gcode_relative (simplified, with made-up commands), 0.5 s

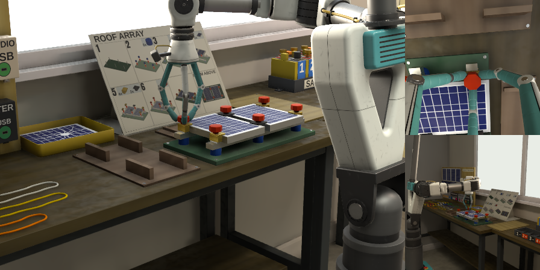R 586 -1 70, 0 0 -100, 83 -56 0, 25, tips 0 -19 199, 17 9 199, -16 10 199. Base. Camera -685 1087 525, 71 -64 -29, -67 -74 0

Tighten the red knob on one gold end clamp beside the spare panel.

G91 G1 X-0.1 Y0.7 Z-0.3 A0.0 B0.1 C-58.9 S9.8
M100 (index) -0.8 1.1 -0.1
